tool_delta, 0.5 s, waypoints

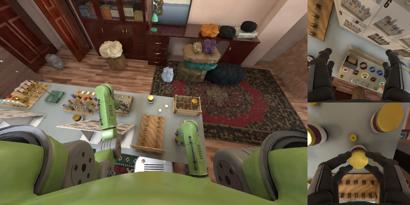R 192 786 170, 0 100 0, -12 0 -99, 31, tips 19 -24 146, 18 23 146, -18 22 145, -18 -23 146. L -276 709 355, 0 100 0, -95 0 -31, 126, tips 18 74 147, 18 -74 147, -18 -74 147, -18 74 147. Base. Camera 876, 0 85 52, 100 0 0

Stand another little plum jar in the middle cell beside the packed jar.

R500500440500500500486t499517493i500473489m500476491r500525490 L501501500500500500500m500500500r500500500 B500500500
